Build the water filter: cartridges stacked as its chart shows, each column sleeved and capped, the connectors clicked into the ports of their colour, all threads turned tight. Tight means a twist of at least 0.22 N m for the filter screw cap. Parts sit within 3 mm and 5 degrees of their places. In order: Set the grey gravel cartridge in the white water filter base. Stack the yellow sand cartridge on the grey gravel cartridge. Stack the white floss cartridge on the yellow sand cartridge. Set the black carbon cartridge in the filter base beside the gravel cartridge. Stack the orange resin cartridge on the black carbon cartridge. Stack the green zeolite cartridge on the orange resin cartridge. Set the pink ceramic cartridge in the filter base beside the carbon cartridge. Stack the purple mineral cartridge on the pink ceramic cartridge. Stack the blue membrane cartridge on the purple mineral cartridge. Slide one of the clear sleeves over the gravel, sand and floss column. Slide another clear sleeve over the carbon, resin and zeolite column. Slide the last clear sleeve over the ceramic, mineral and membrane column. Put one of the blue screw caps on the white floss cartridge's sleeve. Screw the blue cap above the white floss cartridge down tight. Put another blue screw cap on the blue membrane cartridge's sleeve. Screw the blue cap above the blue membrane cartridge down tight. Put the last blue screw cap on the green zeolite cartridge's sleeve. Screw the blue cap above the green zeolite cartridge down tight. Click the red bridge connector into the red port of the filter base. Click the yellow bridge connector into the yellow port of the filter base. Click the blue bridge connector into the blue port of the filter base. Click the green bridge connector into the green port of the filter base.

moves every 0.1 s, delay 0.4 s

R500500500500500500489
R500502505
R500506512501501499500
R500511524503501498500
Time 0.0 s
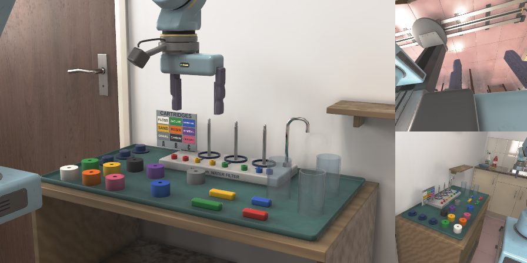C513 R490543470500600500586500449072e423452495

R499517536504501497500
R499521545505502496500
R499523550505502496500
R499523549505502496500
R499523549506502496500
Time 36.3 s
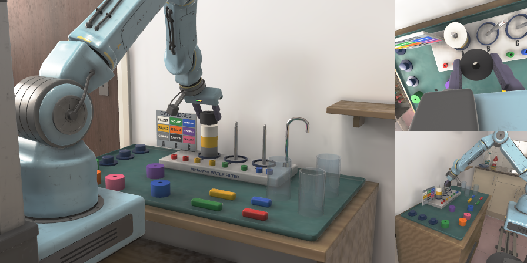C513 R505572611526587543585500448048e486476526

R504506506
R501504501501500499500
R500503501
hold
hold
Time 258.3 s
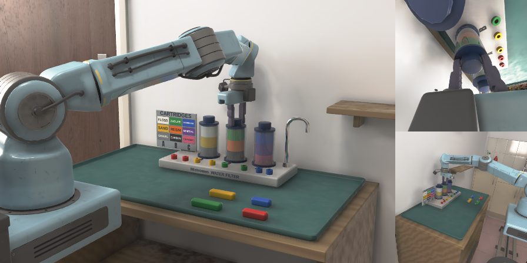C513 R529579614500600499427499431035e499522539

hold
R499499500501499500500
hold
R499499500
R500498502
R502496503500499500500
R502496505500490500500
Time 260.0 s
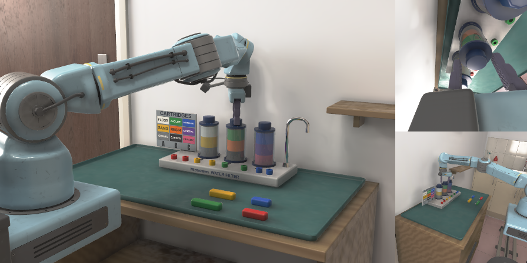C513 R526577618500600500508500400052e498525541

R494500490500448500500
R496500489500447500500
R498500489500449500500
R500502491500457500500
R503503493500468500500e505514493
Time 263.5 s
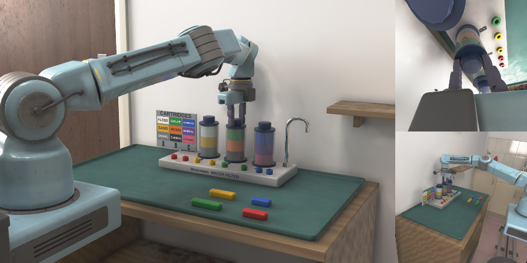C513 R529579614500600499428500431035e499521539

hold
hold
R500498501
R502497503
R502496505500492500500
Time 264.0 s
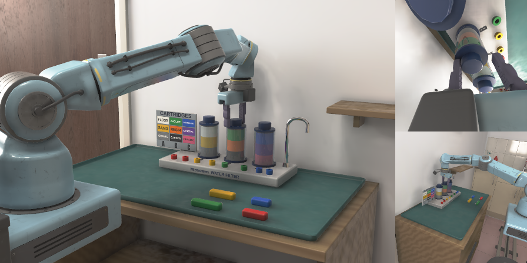C513 R529579614500600500427500431052e499521539

R500498506500480500500
R496499506500467500500
R493499506500456500500
R490500504500448499500
R488500502500447499500
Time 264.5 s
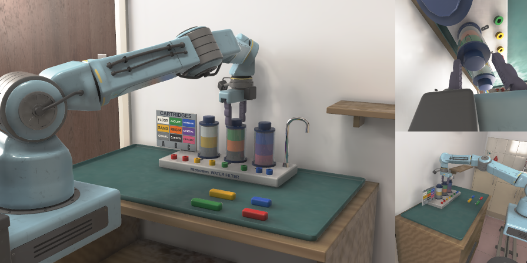C513 R530578616500600500434500425052e498522541

R489500500499449499500
R489500498499448499500
R489500496500448500500
R491500493500448500500e512509487
R492501492500447500500
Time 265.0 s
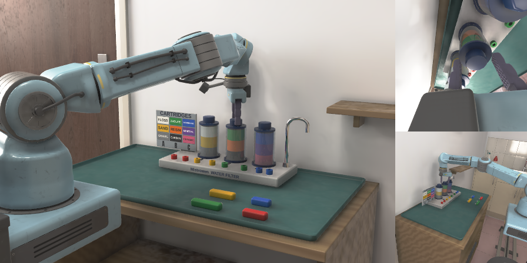C513 R525577618500600500515500401052e498524541

R493501490500447500500
R495500489500448500500
R498500489500449499500e510512488
R500501491500456499500e508513491
R502503493499466500500e505513493
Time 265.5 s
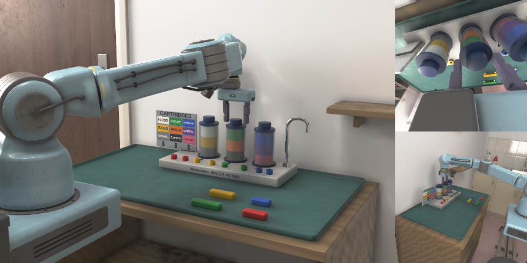C513 R520577615500600500591500458052e503528536

R504503496500479500500
R506504500500493500476
R505503502
R502501502500502500500
R500500501500510500500
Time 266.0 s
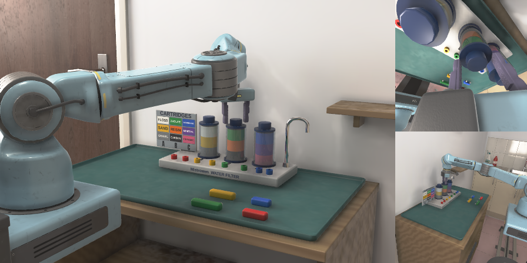C513 R520578610500600500594500535052e508534530

R499500502500520500500
R499500504500534500500
R499500507500548500492
R500500507500555501500e492488509
R502500507500556501500e491490509
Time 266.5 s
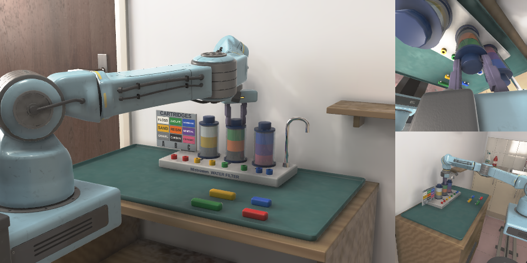C513 R522579611500600500596500529035e507534531

R503500506500557501500e491490509
R505500505501558501500e493491509
R506500504501557501500e493493507
R506500503501558501500
R507500501501558501500
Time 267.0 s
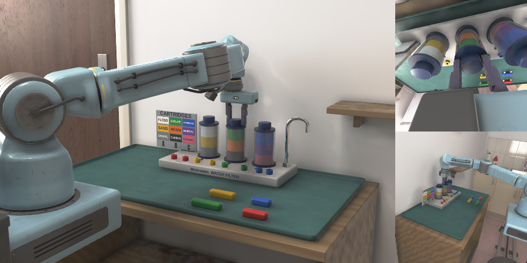C513 R523579615501600500582499443034e504529535

R507499499502558501500
R506499498502554501500
R504499497502548500500
R503499497502539500500
R501499498502527500500
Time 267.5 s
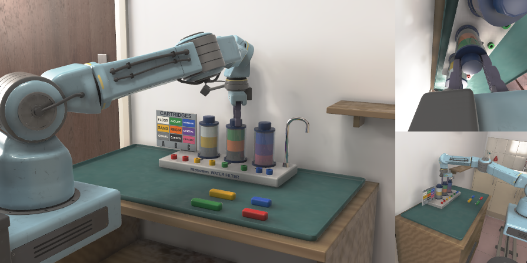C513 R527579616500600499492499400034e499524540

R500499499501517500500
R500499499500510500500
hold
hold
R500500500500500500500
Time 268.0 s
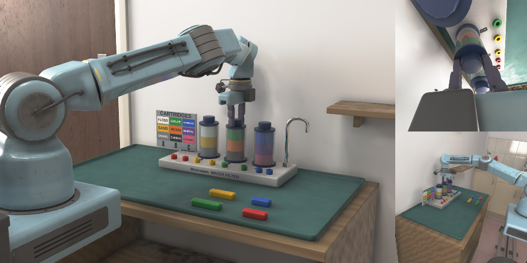C513 R529579615500600500432500427035e499521539

hold
hold
hold
R500500500500500500517
hold
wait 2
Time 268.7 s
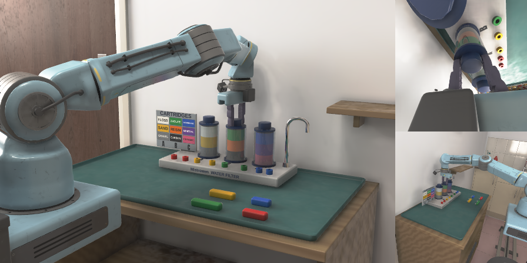C513 R529579615500600500429500429035e499521539

hold
hold
R502494501500502500500
R504488500501503500500e501500500
R503480493502505500500e508491485
R501478482504506501518
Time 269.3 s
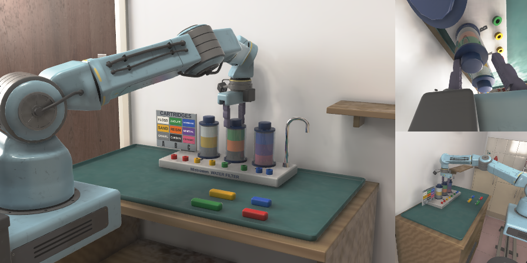C513 R529579615500600500429500429052e499521539

R500488473507508501500
R500503469508510501500
R500511465508512501500
R499512460510513501500
R499514454512515501500
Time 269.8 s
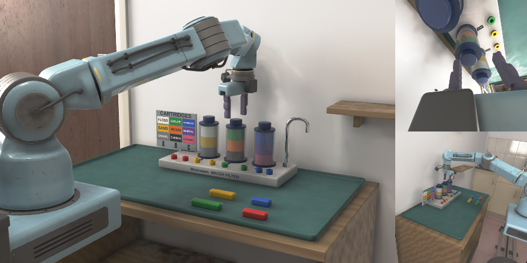C513 R530571610500600505424503436057e502516533

R500516450512516501500e515489434
R499516449512516502500
R499516448513516502500
R500516448513516502500
R500516449512516502500e498494444
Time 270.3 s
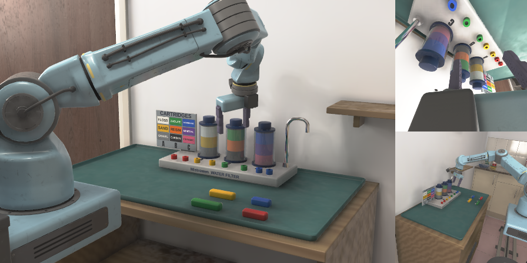C513 R530577589503597523410512458070e514506503

R500516448512517501500e495496445
R499516447513517501500e495506441
R499516448513516502500e496522435
R500516448512516502500e494536429
R501515448512516501500e488548426
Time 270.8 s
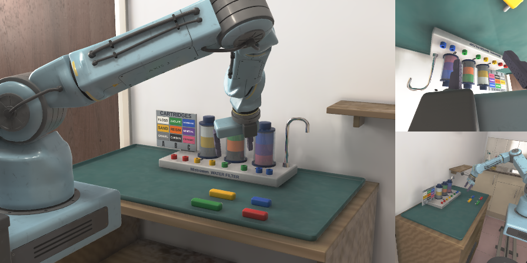C513 R530586561510590543402516491070e516501471

R501514449513516501500e479554425
R501515449513517501500e470558427
R501515448512517501500e462557433
R501516449512516501500e455555439
R504517461510513500500e460550457
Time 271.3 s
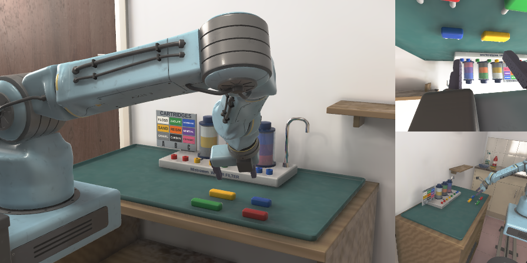C513 R530594533524578557404511525070e512515434

R506518476507510500500
R506515491504506501500
R505509500
R504505504
R502503503
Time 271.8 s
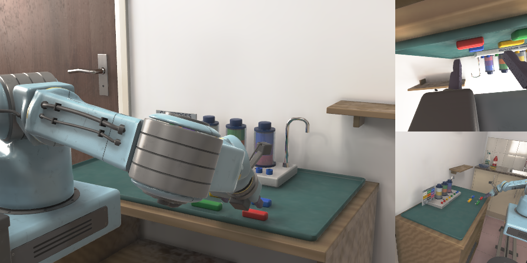C513 R531602508540565564415501552070e492544401

hold
hold
R505502505500499499500
R510505511500497499500
R512509515500497500500
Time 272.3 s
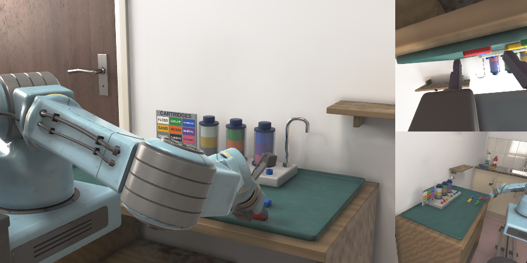C513 R533606508542564564417500555070e490552400

R510511514499498500500
R505509512
R500505508
R499502504
hold
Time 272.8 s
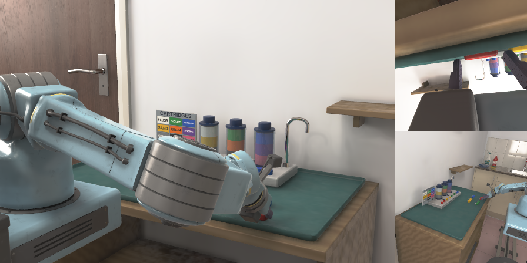C513 R536609513540564565415500552070e494552403

R500500500
R500499499501500500463
R499500500e498504499
R499500501500500500500e499505500
hold
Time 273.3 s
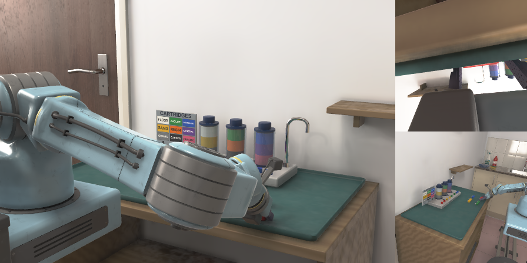C513 R537611516540564565415501552070e497555407

R500500500
hold
hold
hold
R500492500
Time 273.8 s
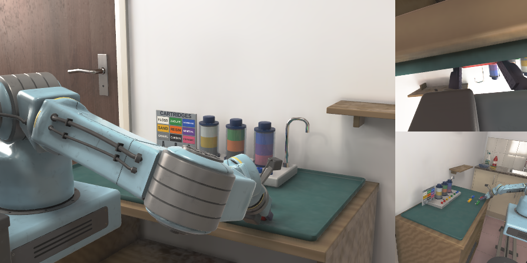C513 R537611516540564565415500552057e496557406

R500483501500499500500
R496474506498496497500
R492468514496491493500
R484473527491483486500e519471521
R477481538487476479500e525475530
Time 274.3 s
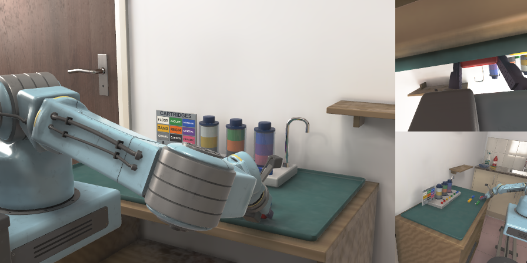C513 R537609516540564565415500552057e496555406

R473488544486473476500
R472491545486472476500
R472492545486471476500
R472491546485470475500e524465561
R472492545485471475500e519463566
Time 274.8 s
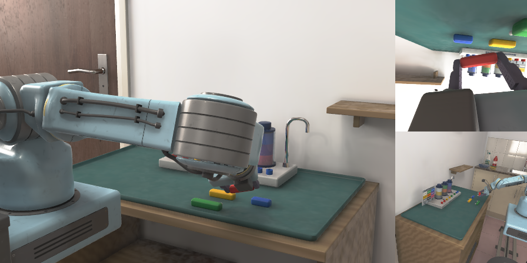C513 R529596529537565567407529523057e504540415

R472493546485471475500e514461571
R471494547485471475500e507459575
R472494546485471475500e499459576
R472496546485470475500e490460578
R472497546484470475500e482462579
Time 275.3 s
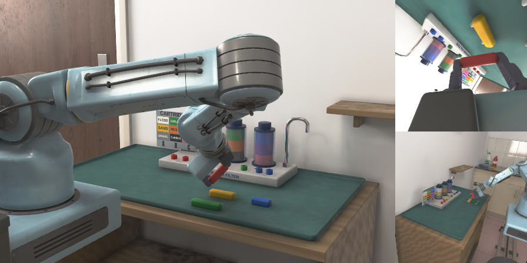C513 R514592553530567567434566464057e518523445

R472499545485471475500
R472500544485472475500
R472500545485471475500
R471500546485470475500e456476568
R472500545485471475500e453482562
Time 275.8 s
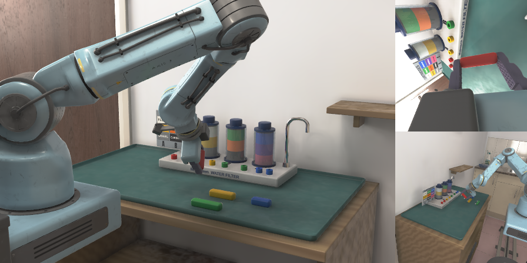C513 R499590578527573563501566425057e516502486

R473500544485472475500e451486557
R476502542487474477500
R480505539489477480500
R491510527493486488500
R500513516
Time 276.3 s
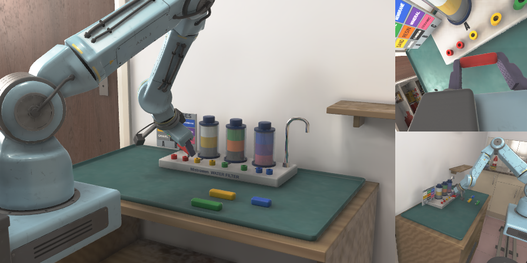C513 R484590602529576558566528430057e494488524

R504512506
R502508502500500500500
R500504500
hold
hold
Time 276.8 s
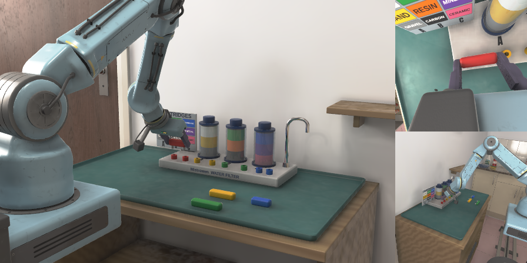C513 R478595617531577555586501449057e478489543

R500500500
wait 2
R501502499
R502505499500501499500
R502506499
R501506499
R501506499
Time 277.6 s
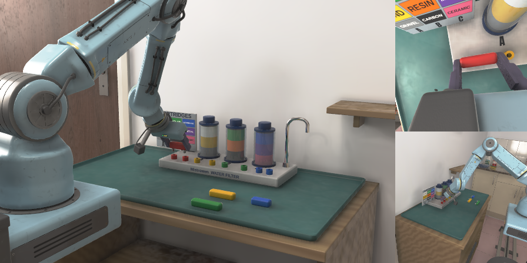C513 R479596618531577555586501449057e479491544

R501506500
R500507500e505509501
R500509500
R500509500
R500509500
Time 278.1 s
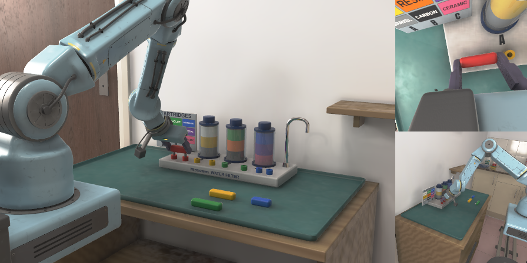C513 R479599617533577555586500449057e479493545

R500510500
hold
R500509500500500501500
hold
hold
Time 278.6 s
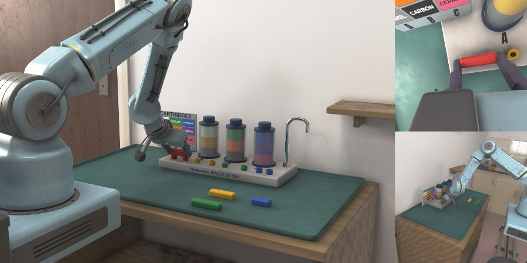C513 R479601617533577555586500449057e481496545

R500504500
R500499500
hold
R500498499
hold
hold
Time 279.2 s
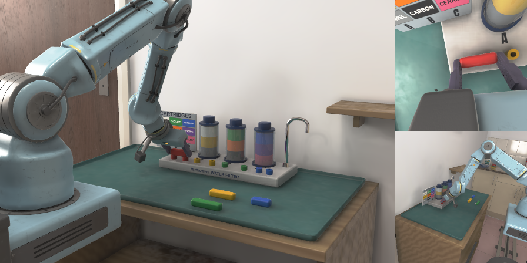C513 R479601617533576555586500448057e481496545

R500500500500500500510
hold
R500501500
hold
hold
hold
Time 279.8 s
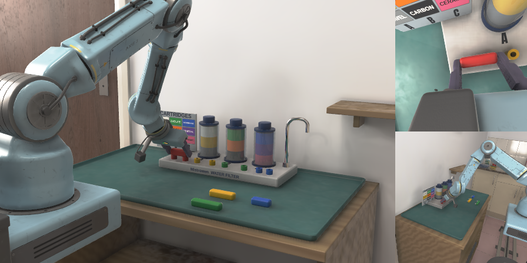C513 R479601617533576555586500448061e481496545

hold
R498494499
R496485497
R495474489e495475487
R498470478499500501505e497469478
R508482464e508476472
R516499454498500501500e521489470
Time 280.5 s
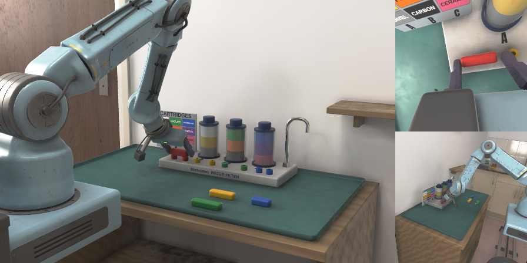C513 R479600617533576555586500448067e480495545

R521509449498500501500
R521510448498500501500
R520510449498500502500
R521509448498500501500e527502461
R521509449498500501500
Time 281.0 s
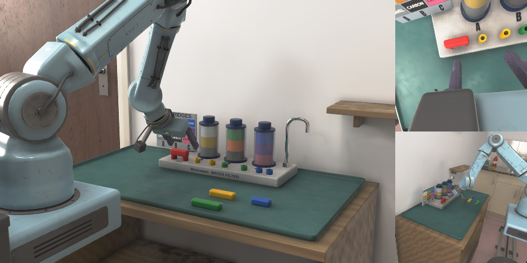C513 R482591600532578554586500448072e483483533

R521509449498500501500
R521509449498500501500
R521510451498500501500
R519513463e519511465
R516516476499500501500e517516476
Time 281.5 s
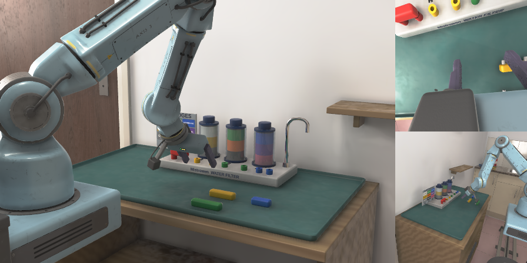C513 R493596572531580551586500448072e497484514

R511515490e512514489
R506510499
R502506503
R502503502
R501501501
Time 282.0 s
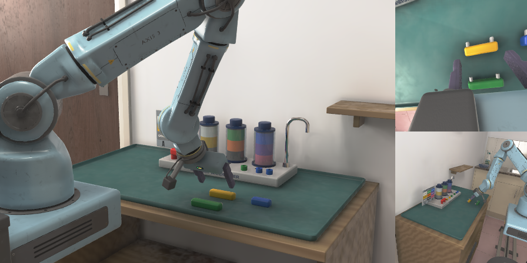C513 R503603552529582549586500448072e507488495

hold
hold
R501504502
R502508505
R503511507
R503511507500500499500
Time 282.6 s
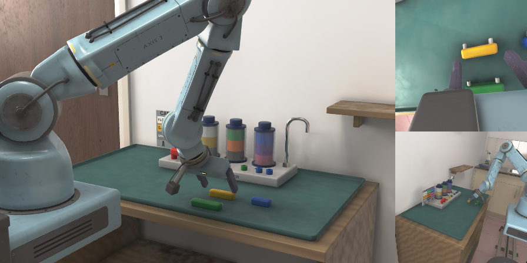C513 R504605553529582549586500448072e509491495

R504509505
R503507503
hold
hold
R500500500500500500471
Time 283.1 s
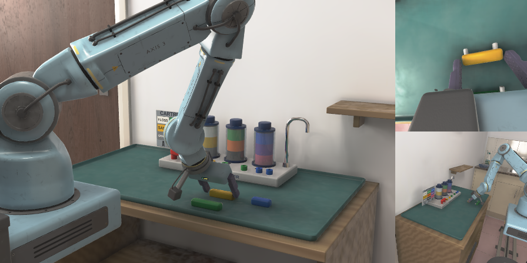C513 R505610556530582549586500448072e510495498

hold
R501500500
hold
hold
hold
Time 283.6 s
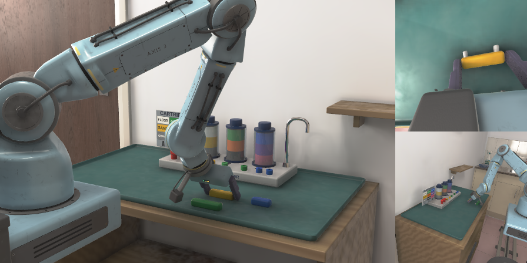C513 R506611556530582549586500448069e511497499

hold
hold
R500492500
R500483500500499500500
R500474502498496497500
R500471505496492493500e478467507
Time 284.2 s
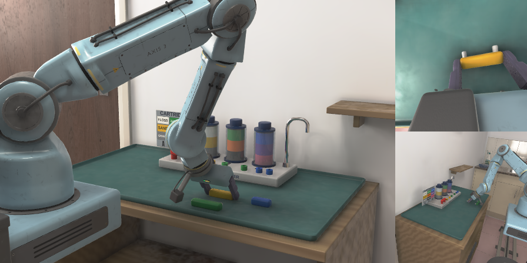C513 R506611556530582549586500448067e511497499

R500477510492484486500e474471520
R501486513488477480500e472478533
R502493517485473476500e471485541
R502495517485471475500e470489542
R502495518485470474500e471493539
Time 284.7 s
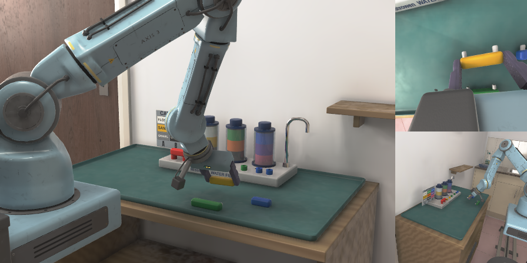C513 R507601557531582549588494454067e505486500

R502496518485471474500e473496535
R502496518484470474500e473498534
R501495518484470474500e474500531
R502495518485470474500
R501496518485470474500
